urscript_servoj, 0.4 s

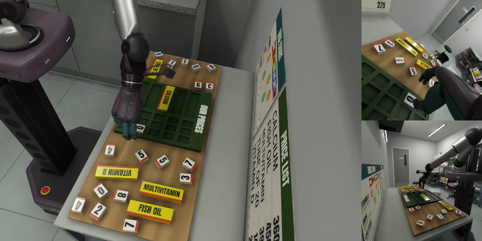R joints -49 67 -62 116 40 28 60, 449 -112 68, 0 0 -100, 5 -100 0, 47, tips 14 16 124, 24 77 125, 7 78 125, -10 40 64, -22 39 59. Torso joints 781. Base. Camera 642 -515 682, -8 61 -79, 97 22 7
servoj([-0.8538, 1.1728, -1.0797, 2.0187, 0.7010, 0.4956, 1.0427])
rq_move(131)
set_thumb([0.014, 0.016, 0.124])
set_index([0.024, 0.077, 0.125])
set_middle([0.007, 0.078, 0.125])
set_ring([-0.010, 0.040, 0.064])
set_little([-0.022, 0.039, 0.059])
set_torso([0.781])
set_base([0.000, 0.000, 0.0000])

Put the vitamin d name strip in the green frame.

servoj([-0.3960, 0.9928, -0.8706, 2.0362, 0.6501, 0.1337, 0.6536])
set_thumb([0.015, 0.015, 0.124])
set_middle([0.007, 0.077, 0.125])
set_ring([-0.010, 0.040, 0.066])
set_little([-0.021, 0.039, 0.059])
